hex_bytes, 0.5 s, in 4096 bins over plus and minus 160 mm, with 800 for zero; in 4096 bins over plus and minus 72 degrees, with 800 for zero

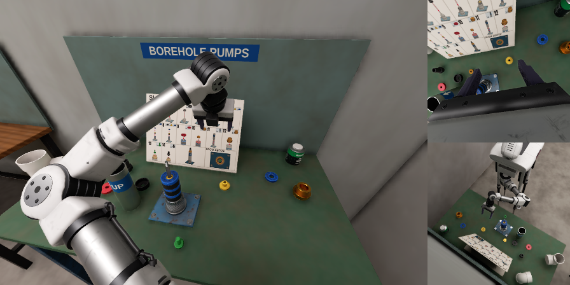R 6 277 473, 6 86 50, 99 1 -14, 80. Base. Head 5 36. Camera 647, 0 59 81, 100 0 0

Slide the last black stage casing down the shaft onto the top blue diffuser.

7ED76683B82A80179B3E48027FB800800800
